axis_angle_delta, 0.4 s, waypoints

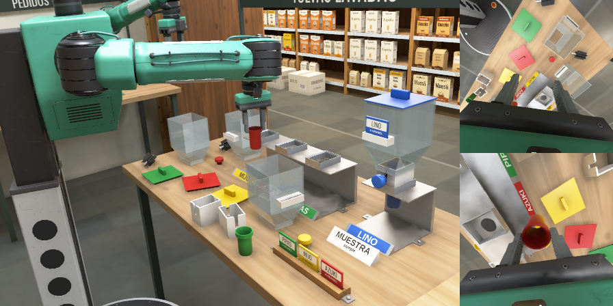R 568 61 246, 0 1 -100, -100 -2 0, 47. L 384 358 486, 0 0 -100, 72 69 0, 60. Base. Camera 106 -1285 710, 25 90 -36, 95 -29 -8

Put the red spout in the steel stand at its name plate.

right position: 12.2 0.1 1.2; rotation: -0.01 -0.01 1.00 14.3; gripper: 3.8
left position: 0.0 0.0 0.0
base: 0.0 0.0 0.0
